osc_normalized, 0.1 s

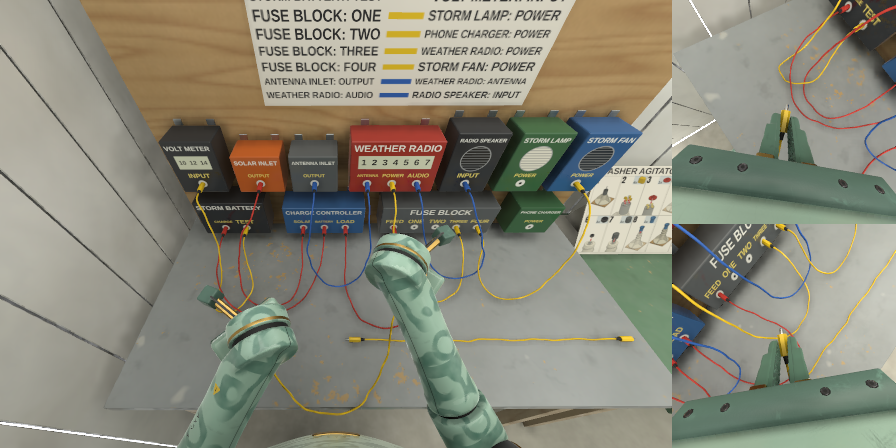R 411 -166 995, 43 -39 -81, -67 -74 0, 11. L 319 177 965, 41 41 -82, 70 -72 -1, 11. Base. Head 0 47. Camera 115 0 1476, 68 0 -74, 0 -100 0

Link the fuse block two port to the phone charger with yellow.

[0.076, 0.055, 0.072, 0.003, 0.005, 0.098, 1.00, 0.030, -0.068, 0.059, 0.001, 0.003, -0.094, 1.00, 0.000, 0.000, 0.000, 0.000, 0.000]
